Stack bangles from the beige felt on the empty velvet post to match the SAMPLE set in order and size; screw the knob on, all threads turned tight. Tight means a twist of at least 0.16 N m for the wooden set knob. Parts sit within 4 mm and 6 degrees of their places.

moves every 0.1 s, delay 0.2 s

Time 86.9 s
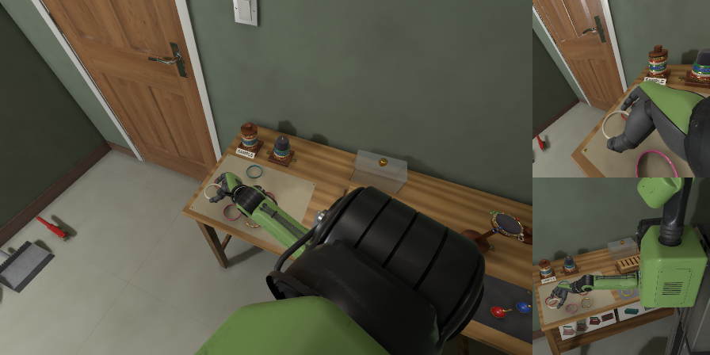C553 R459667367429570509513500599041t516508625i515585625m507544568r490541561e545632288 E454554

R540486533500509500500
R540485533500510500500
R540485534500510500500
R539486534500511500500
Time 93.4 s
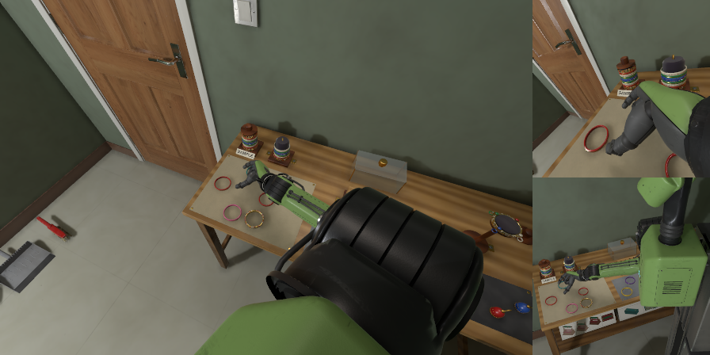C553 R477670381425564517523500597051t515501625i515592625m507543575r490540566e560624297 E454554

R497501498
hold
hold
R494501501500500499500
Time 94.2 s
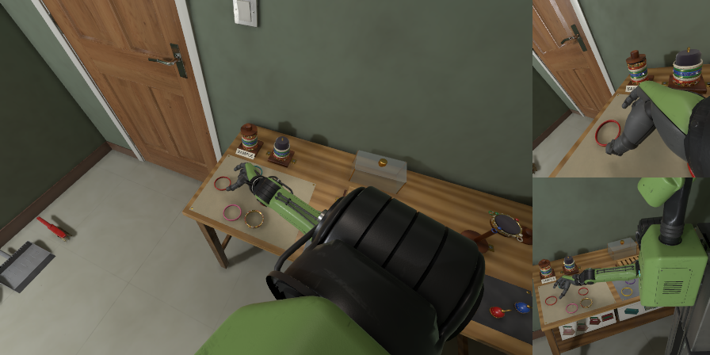C553 R468672381427566516521500598051t515501625i515592625m507543575r490540566e548629296 E454554

R484518503
R493517502500499499500
R498513501
R500508500
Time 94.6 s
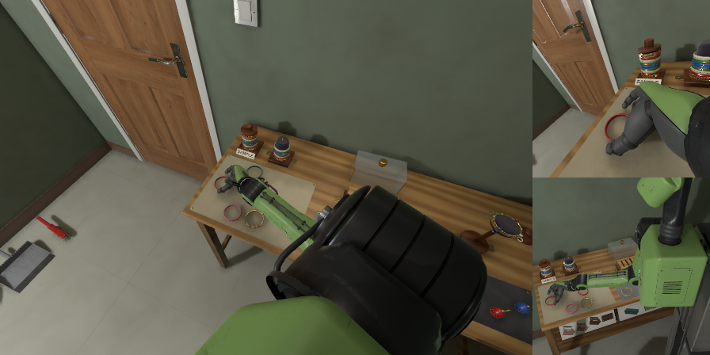C553 R461679382429569514520500598051t515501625i515592625m507543575r490540566e539631297 E454554

R500503500500500500500
hold
R500501500
Rt499503500i500496500
Rt499511500i500488500
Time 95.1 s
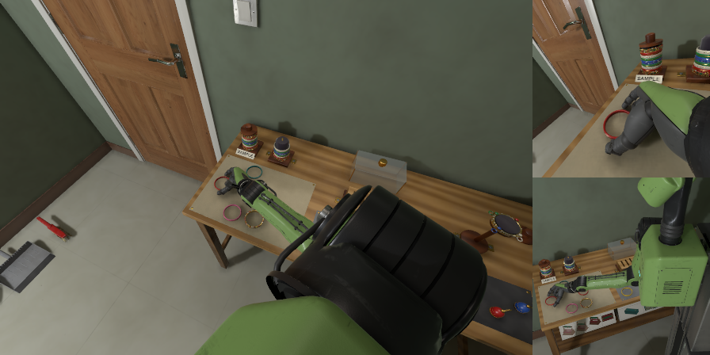C553 R460681382429569514519500598052t516501625i515593625m507543575r490540566e536631297 E454554

Ri500488500
Rt499510500i500495500
Rt499499500
Rt499502500i500496500m500500498r500500498
Ri500495500m500500497r500500497
Rm500500497
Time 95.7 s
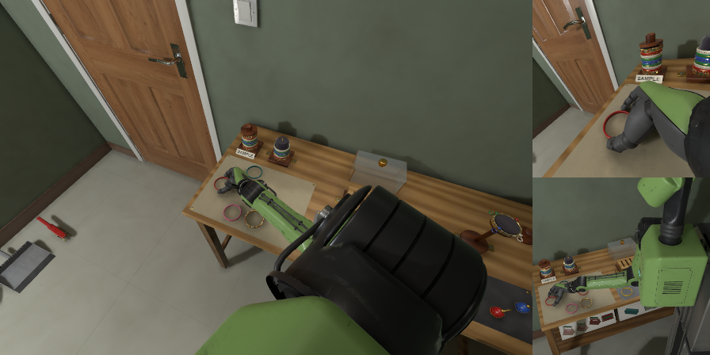C553 R460681383429569514519500598042t517507625i516585625m507543574r490540565e536631297 E454554

Rt499503500m500500497r500500497
hold
Rm500500497r499501498
R501500500
R501492500
R504483502500502500500
R515475509500504500500
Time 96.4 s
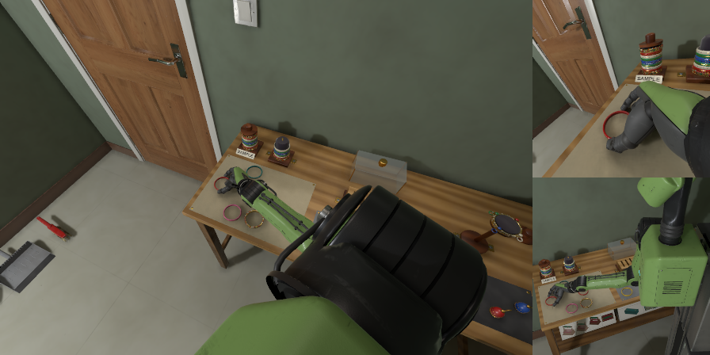C553 R461681383429569514519500598042t516507625i515584625m507544568r490541561e537631297 E454554

R528473515500506500500
R536474521500508501500
R541477524500509501500
R543478525501509500500
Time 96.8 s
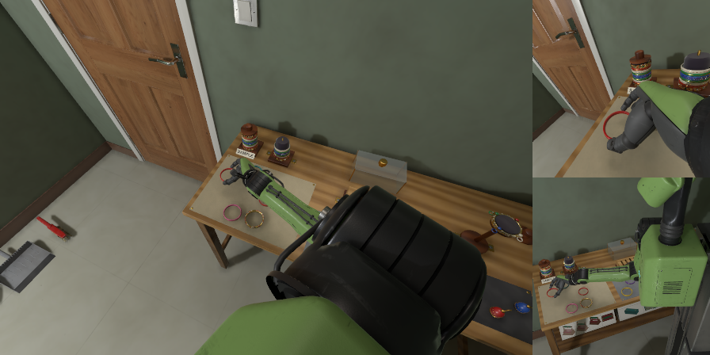C553 R471669389430569520527500596042t516507625i515584625m507544568r490541561e548627301 E454554

R543478525501510500500
R543477526500511501500
R543478526500512501500
R543480526501512500500
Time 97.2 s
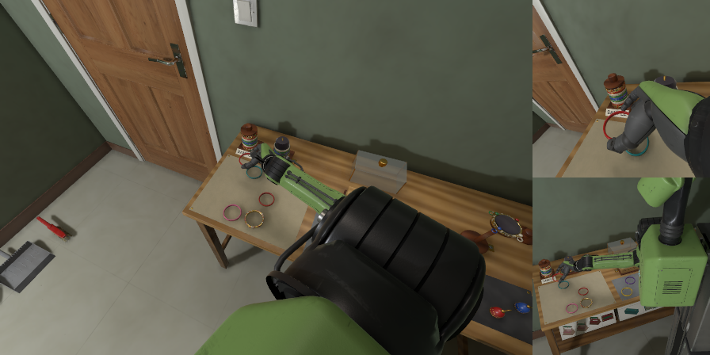C553 R490660400433568530541500591042t516507625i515584625m507544568r490541561e562618309 E454554

R543483525501512500500
R541488524500512500500
R538492523500512500500
R530496519500509499500t501504500
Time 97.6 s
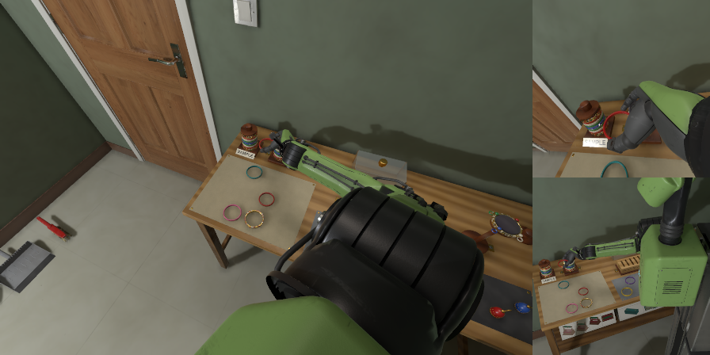C553 R506653409438568540554500584042t516507625i515584625m507544568r490541561e570609314 E454554

R522499513501506499500
R511499507
R503499503500502500500
R500499501500501500500
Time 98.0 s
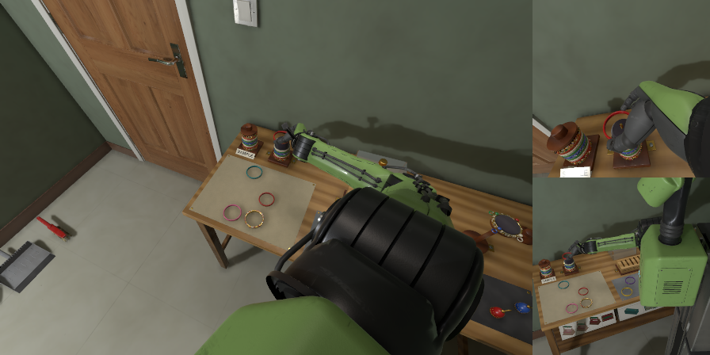C553 R518652416444568547564500577042t516507625i515584625m507544568r490541561e573604318 E454554

hold
R500501500
R500506500500498500500
R500511500500496500500
R500516500500496500500
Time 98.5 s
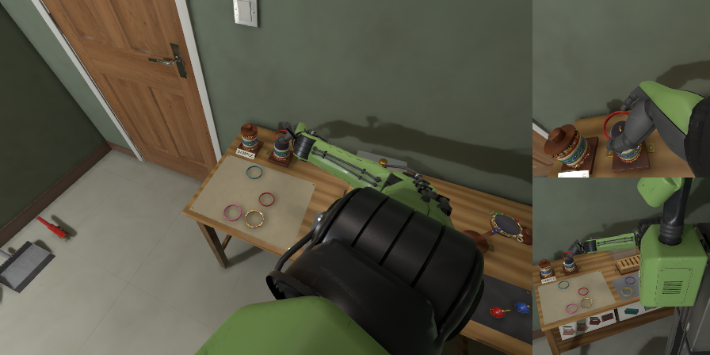C553 R518652417444568547564500577042t516507625i515584625m507544568r490541561e573604318 E454554

R500518500500496500500
R500518500500496500500
R500514501501496500500
R500509500
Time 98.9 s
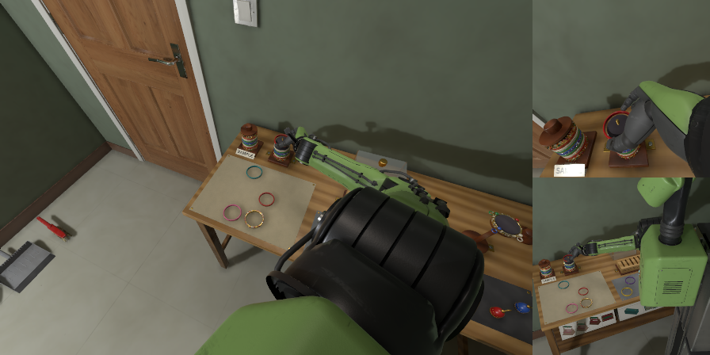C553 R518659417441568543559500581042t516507625i515584625m507544568r490541561e570607316 E454554

hold
hold
hold
Rt500503500i500497500
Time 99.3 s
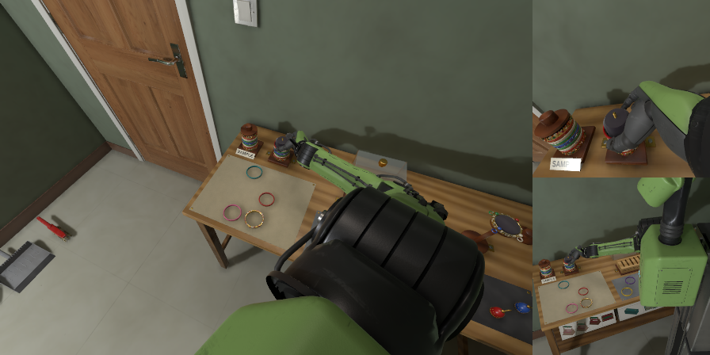C553 R518663417440568542557500582042t517507625i515584625m507544568r490541561e569608316 E454554

Rt500501500i500499500
Rt500499500i500501500
Rt500498500i500502500
Rt500496500i500504500
hold
Ri500504500m500500502r500500502
Rt499499500i500503500m500500504r500499503
Rm500500504r500499504
Rm500500504
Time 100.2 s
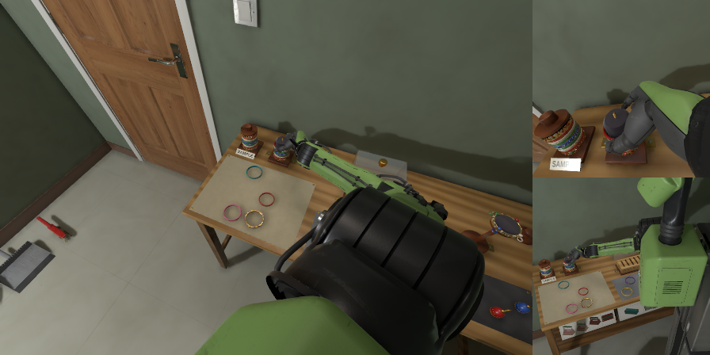C553 R518663417440568542557500582048t516503625i515589625m507543569r490541561e569608316 E454554

Rr500500502
hold
hold
R507497495500499500500t500499500i500501500
R515493490500497500500
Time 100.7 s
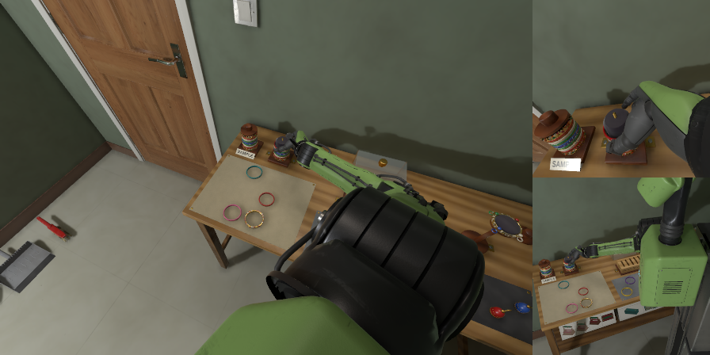C553 R518663417440568542557500582050t515503625i515591625m507543574r490540565e569608316 E454554

R522490486501492500500i500501500
R523489485500486500500
R519492486500483500500
R514494488499482500500
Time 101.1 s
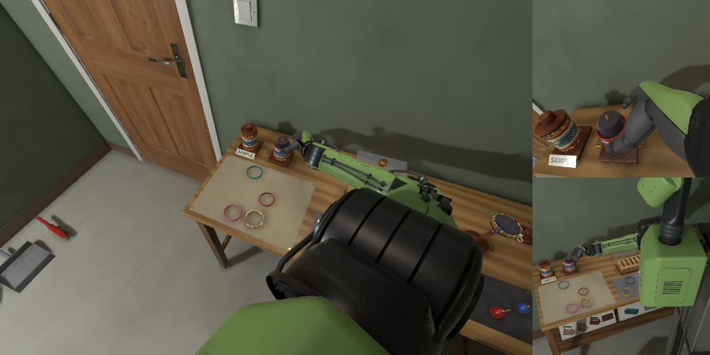C553 R524660413438568539552500585051t515502625i515592625m507543574r490540565e578601316 E454554

R510496489499481500500
R507497487500481500500
R505499484500481500500
R502500479500481500500
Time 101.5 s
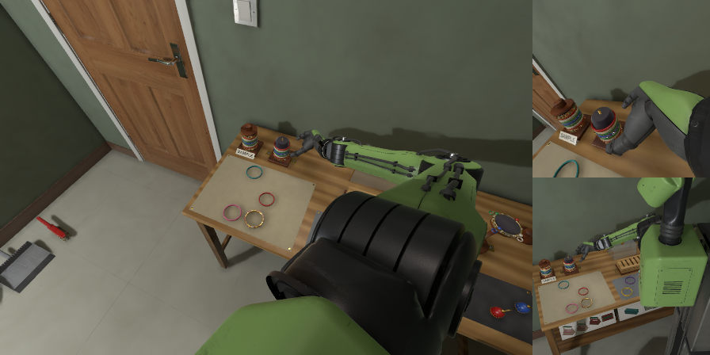C553 R530657407430568521528500596051t515502625i515592625m507543574r490540565e586587318 E454554

R493504470500482500500
R484508461500482500500
R479511455499484501500
R477512453499486501500
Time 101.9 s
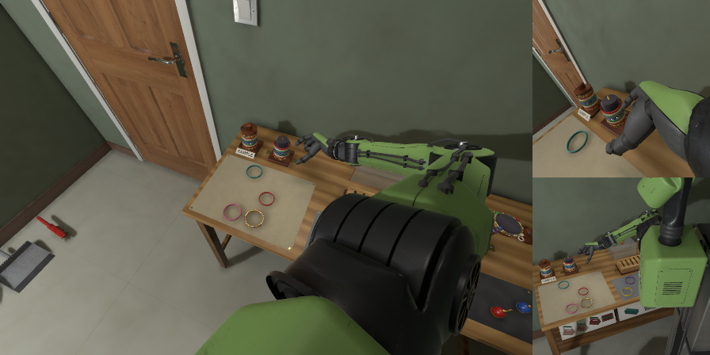C554 R530657397427568501501500600051t515502625i515592625m507543574r490540565e589583319 E454554

R476512452500488500500
R476512452500490500500
R476512451499493500500
R476512451499496500500
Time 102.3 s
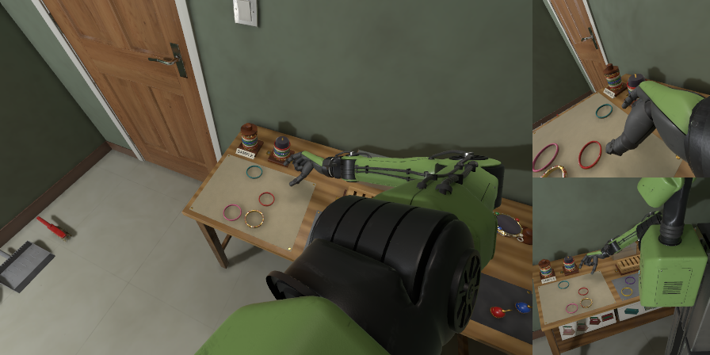C553 R520663377428568486480500598051t515502625i515592625m507543574r490540565e591585314 E454554

R477511452
R479510455500501501500
R484507465
R490505476500502500500
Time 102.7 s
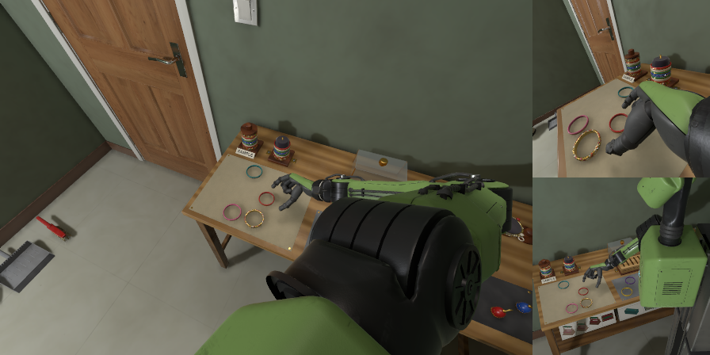C553 R510667356429567481474500597051t515502625i515592625m507543574r490540565e593591304 E454554

R495502489
R499500497
hold
hold
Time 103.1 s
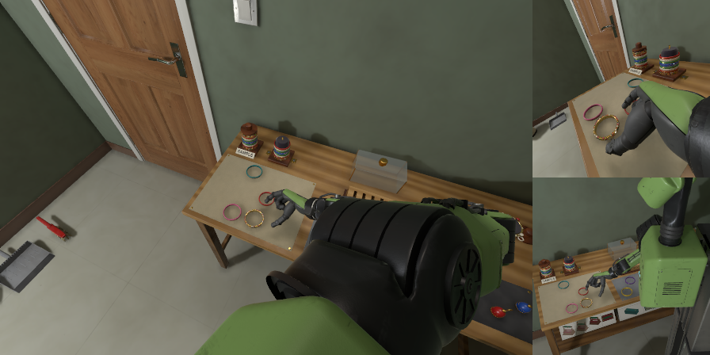C553 R505670345428567482476500597051t515502625i515592625m507543574r490540565e594597295 E454554

R496500499500502500500
R490502498500505499500
R482504498501509497500
R476507498501512496500
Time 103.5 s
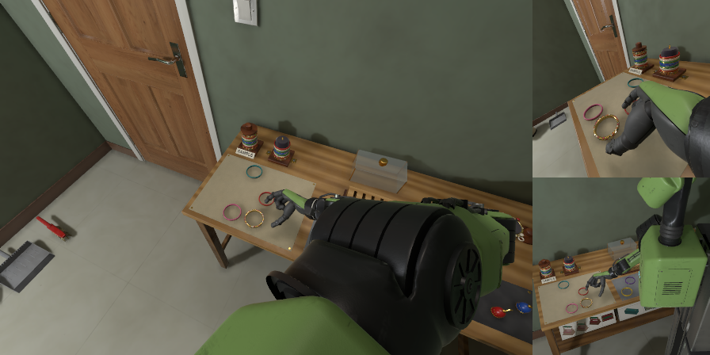C553 R504670345428567483477500597051t515502625i515592625m507543574r490540565e593597294 E454554

R475511498501512496500
R478516498500509497500
R487518499500506498500
R495517500
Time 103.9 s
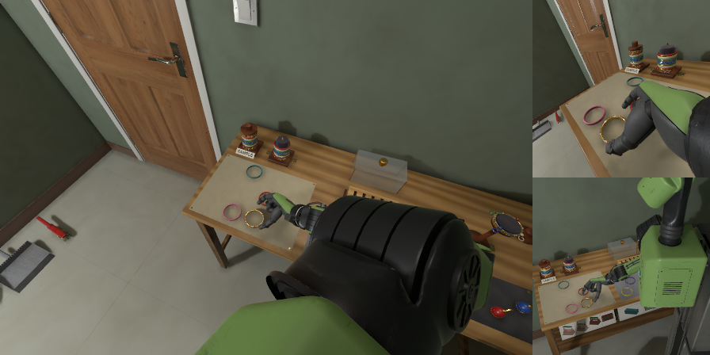C553 R496673345430571495492500600051t515502625i515592625m507543574r490540565e586610284 E454554

R499510500
hold
hold
Rt500503500i500496500
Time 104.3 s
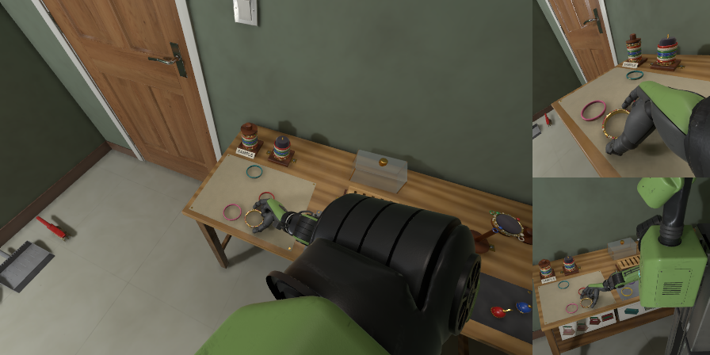C553 R492680345430572498498500600051t515502625i515592625m507543574r490540565e579617278 E454554

Rt500511500i500488500
Ri500488500
Rt500502500i500499500
Rt500502500i500497500m500500499r501500499
Rt500503500i501496500m500500497r500500497
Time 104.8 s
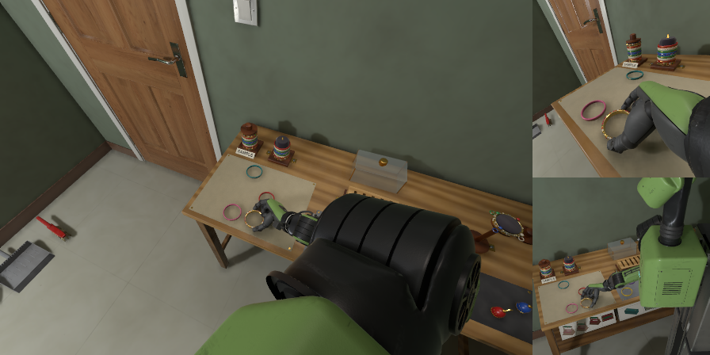C553 R492680345431572498498500600043t515507625i515586625m507543574r490540565e579617278 E454554

Rt500504500i501494500
Rt500505500m500500497r500500497
R500500500i500494500m500500497r500500497
Rm500500497
Rm500500497r500501498
R500499500
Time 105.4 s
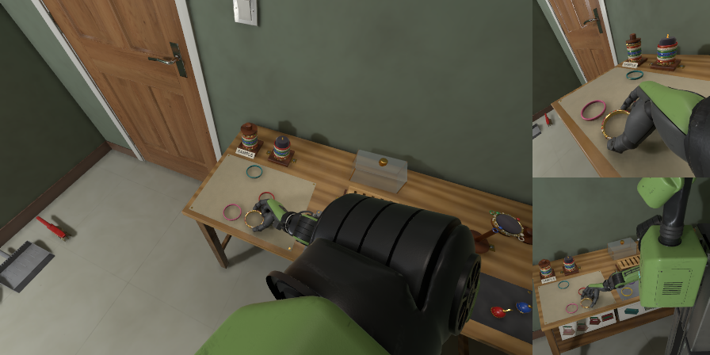C553 R492680345431572498498500600042t515507625i515585625m507543569r490541561e579617278 E454554

R500491500
R501482502500499500500
R504472510500498500500
R507467520500498500500
R511471533
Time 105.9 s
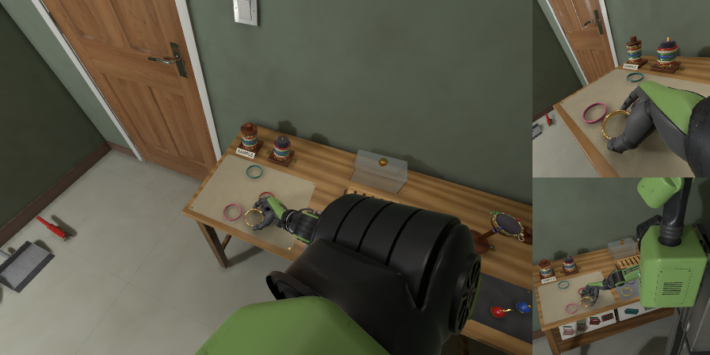C553 R493675346431572497497500600042t515507625i515585625m507543567r490541560e584613284 E454554

R515479543500501501500
R516483547500504501500
R516484548500505500500
R517485548501508500500
